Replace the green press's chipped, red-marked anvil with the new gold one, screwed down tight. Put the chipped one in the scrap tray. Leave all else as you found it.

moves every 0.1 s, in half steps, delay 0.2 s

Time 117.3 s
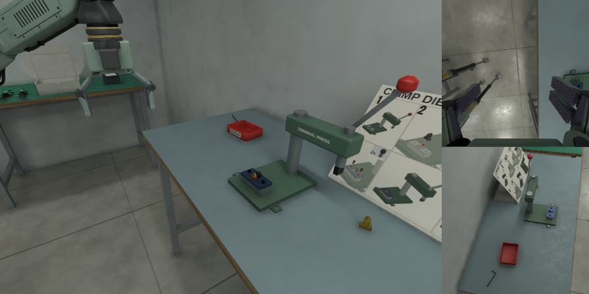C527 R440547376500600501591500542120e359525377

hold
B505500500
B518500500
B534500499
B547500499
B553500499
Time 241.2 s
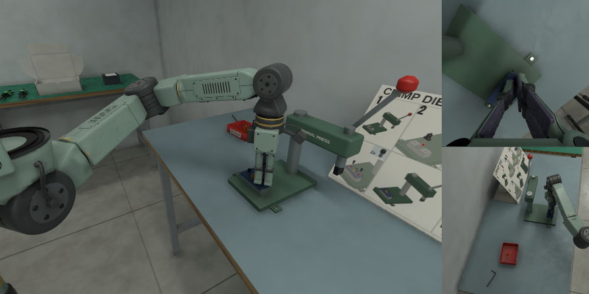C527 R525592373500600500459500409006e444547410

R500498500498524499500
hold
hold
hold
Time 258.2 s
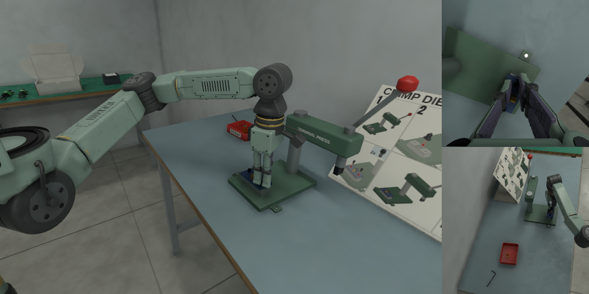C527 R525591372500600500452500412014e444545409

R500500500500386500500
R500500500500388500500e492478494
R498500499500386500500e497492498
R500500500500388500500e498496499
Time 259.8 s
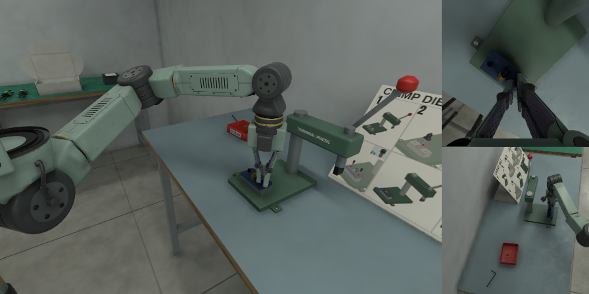C527 R524591373500600500591500459006e442541409

R503502500500612500500
R501502498500612500500e504508501
R501502498500612500500
R501502498499612502500
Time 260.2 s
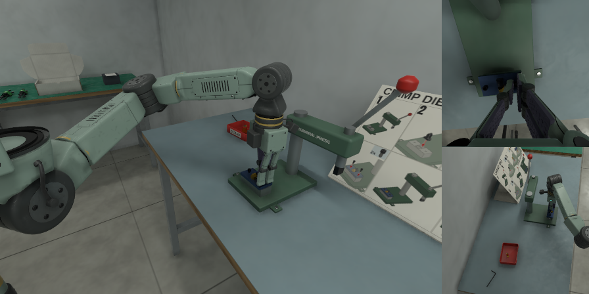C527 R525591373500600500531500405005e444547410

R501502498499614502500e498494499
R501502498498614499500
R501502498498606499500
R501500498500564500500
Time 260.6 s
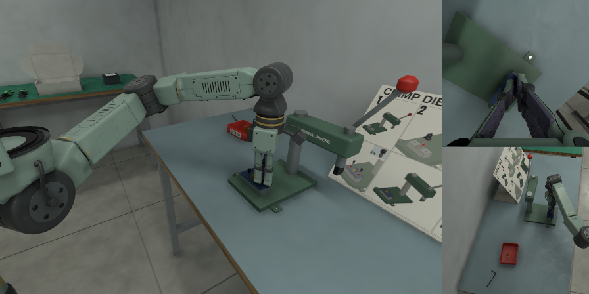C527 R525591373500600500449500414005e444547410

R501500498500526500500
hold
hold
R500500500500452500508
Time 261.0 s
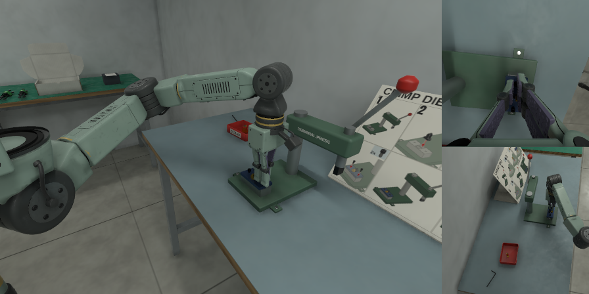C527 R525591373500600500420500440005e445549410

R500500500500406500500
R498502499500386500500
R497500500500386500500
R499500502500388500500
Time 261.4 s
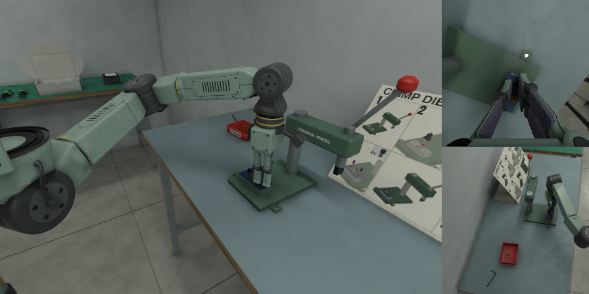C527 R525591372500600500453500412014e444547410

R500500500500388500500
R500500500498388499500
R498500499498390499500e493482495
R498498499500386500500e498496499
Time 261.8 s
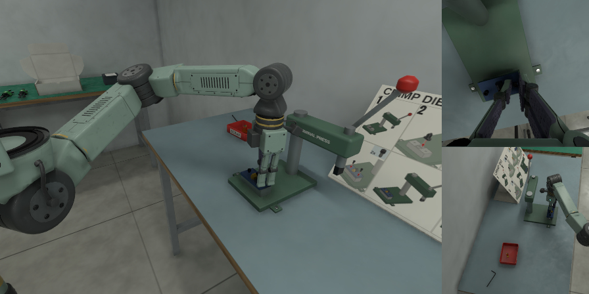C527 R525591372500600500534500406014e442540408

R500500500500388500500e501498498
R500500500500386500500e502504501
R498500499500388500492
R500500497500388500500e501498498
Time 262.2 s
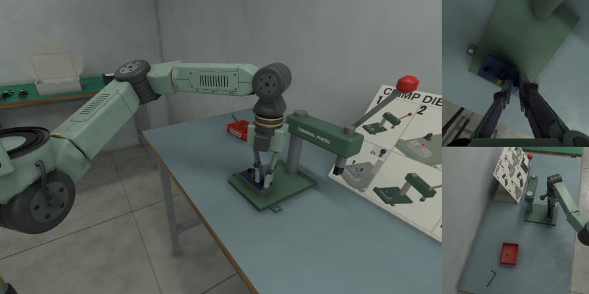C527 R525591373500600500593500462014e441538408

R500500500500402500500e503508502
R502500501500482500500
R500500500500562500500
R500500500500604500500
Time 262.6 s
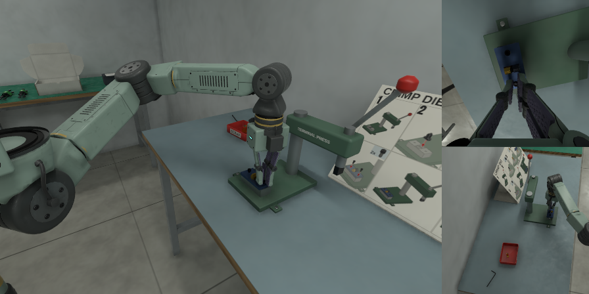C527 R524591372500600500595500532007e442538408

R500502500500614500500e504520505
R502502501500616500500
R502502501500612500500
R502502501499612502500
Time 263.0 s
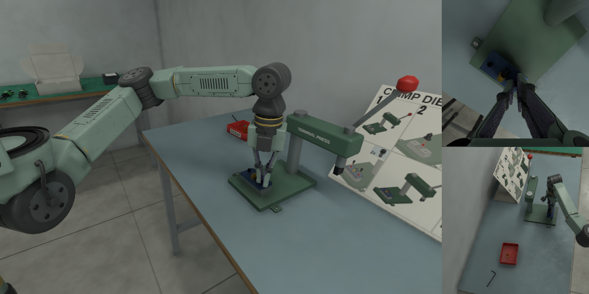C527 R524591373500600500591500459006e442542409

R503502500499612502500
R501502498498612499500e502516504
R501500498498612499500e502506501
R501500498500614500500e500490497
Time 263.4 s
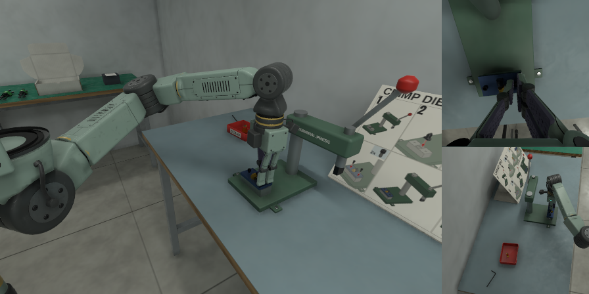C527 R525591373499600500531500405005e444547410

R501500498500614500500
R501500498498612499500e502506501
R501500498498596499508e497488498
R501500498500520500500
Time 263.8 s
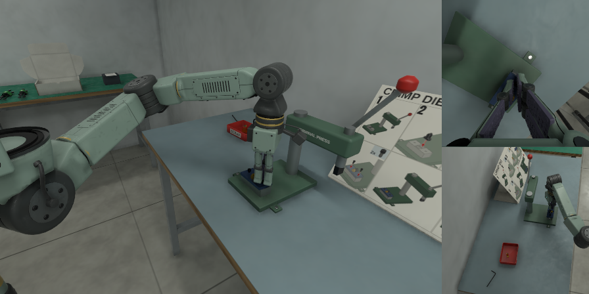C527 R525591373500600500450500414005e444547410

R500502500500438500500
R499502502500396500500
R497500500500388500500
R498498499500386500500
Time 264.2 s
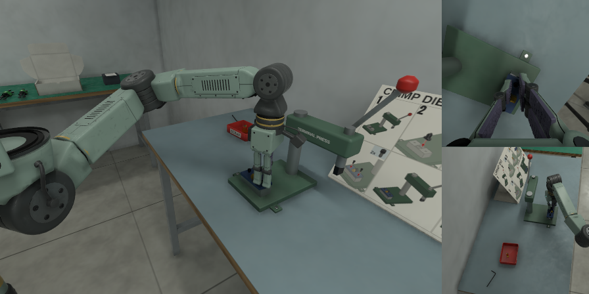C527 R525592372500600500452500412014e443544409

R499500502500388500500
R499500502500386500500e498494499
R500500500500388500500
R501500498500390500500e503508502
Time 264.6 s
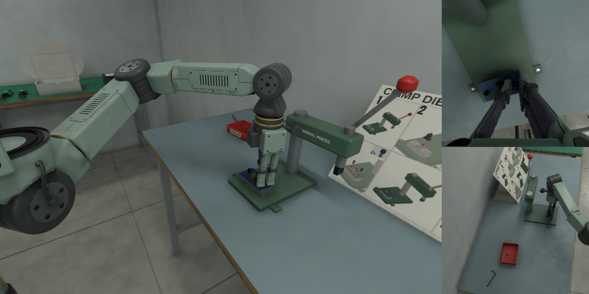C527 R525592373500600500534500406014e441537407

R498500499500386500500e502504501
R498502499500384500500e498496499
R500500500500388500486e500500500
R501498498500388500500
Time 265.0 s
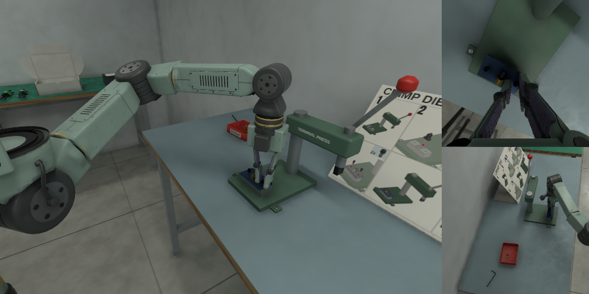C527 R525592372500600500592500462014e442538408

R501500498500396500500e500508503
R500500500500434500500
R501500498498476499500
hold
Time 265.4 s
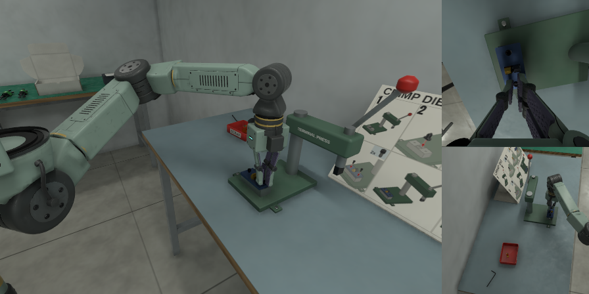C527 R524592372500600500593500538007e442537407

hold
hold
hold
R502500501500548500500e505520506
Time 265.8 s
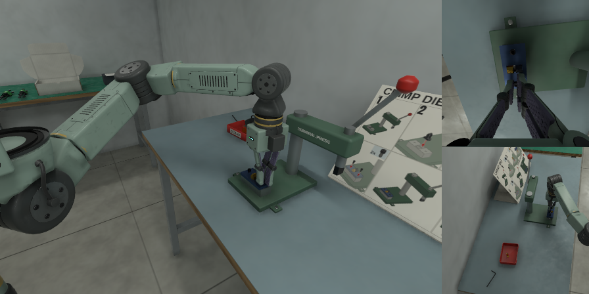C527 R524591372500600500591500542005e441538408

R500500500500594500500
R500500500500612500500
R502500501500612500500
R503500500500616500500
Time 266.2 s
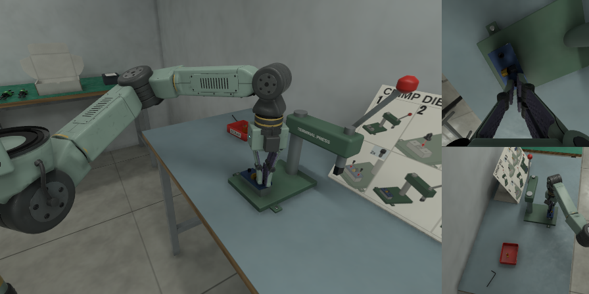C527 R524591372500600500600500501005e442541409

R503500500498608499500e508534506
R501500498498570499500
hold
R501500498
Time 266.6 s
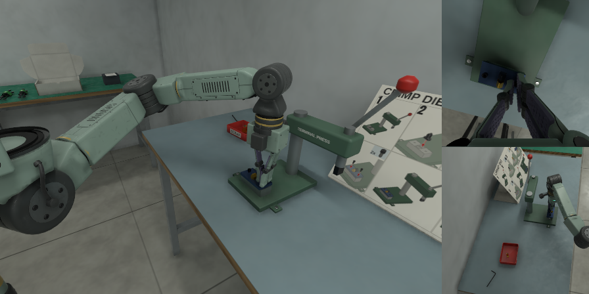C527 R524591373500600500571500430005e444547410

hold
R501500498498506499500
R501500498498536499500e497486498
R501500498500568500500e497484498
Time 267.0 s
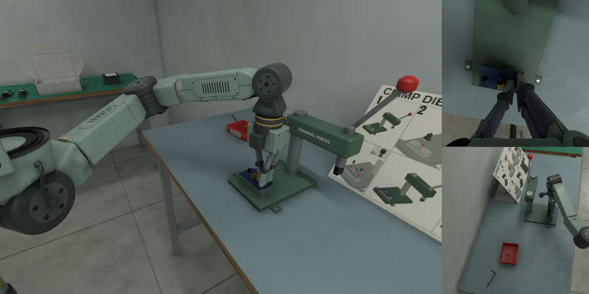C527 R524591373500600500568500427005e444548410

R501500498500584500500
R501500498500580500500
R501500498498550499500
R501500498498518499500
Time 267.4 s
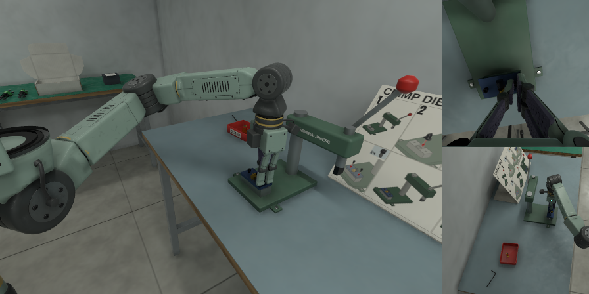C527 R525592373500600500526500403005e444547410

hold
hold
R501500498500536500500e501496498
R501500498500570500500e498484496
